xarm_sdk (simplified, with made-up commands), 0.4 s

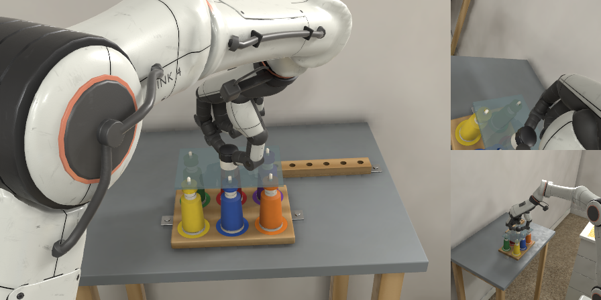R 642 -167 124, 1 0 -100, 75 66 1, 10, tips 25 44 154, 25 88 156, 9 62 96, -14 57 86, -30 58 77. Camera -87 -207 627, 83 6 -55, 4 -100 -5
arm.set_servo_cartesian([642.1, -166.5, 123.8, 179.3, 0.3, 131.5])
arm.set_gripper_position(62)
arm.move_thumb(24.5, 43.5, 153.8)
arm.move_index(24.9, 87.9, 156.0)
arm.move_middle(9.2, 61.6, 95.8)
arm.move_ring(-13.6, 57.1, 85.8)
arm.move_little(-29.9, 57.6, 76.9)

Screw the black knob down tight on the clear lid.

arm.set_servo_cartesian([641.0, -166.9, 125.0, 179.3, 0.1, 125.2])
arm.set_gripper_position(0)
arm.move_thumb(26.6, 63.2, 145.4)
arm.move_index(28.4, 68.2, 146.5)
arm.move_middle(9.2, 61.6, 90.5)
arm.move_ring(-14.6, 58.5, 80.6)
arm.move_little(-30.3, 59.0, 73.0)
